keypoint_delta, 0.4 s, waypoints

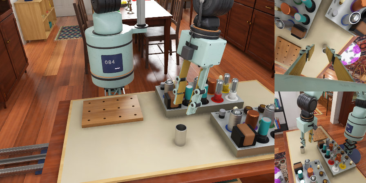R 152 462 682, -17 98 -4, 51 5 -86, 56. Base. Camera 617, -2 52 86, 100 3 0

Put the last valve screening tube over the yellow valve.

R463524449530507503546499514 B500500500
